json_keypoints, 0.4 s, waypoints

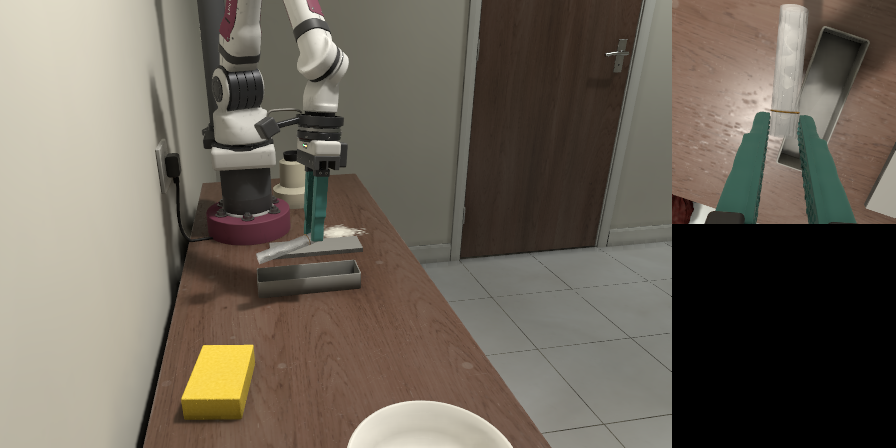R 99 -298 113, -10 -13 -99, -22 97 -10, 22. Camera 15 -1018 420, 15 91 -38, 99 -17 -1
{"arm": {"points": [111.2, -282.9, 231.2, 103.7, -318.3, 114.9, 94.6, -277.7, 110.6]}}

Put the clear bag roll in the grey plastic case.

{"arm": {"points": [118.3, -267.6, 217.8, 107.6, -285.4, 98.3, 107.9, -249.5, 98.3]}}
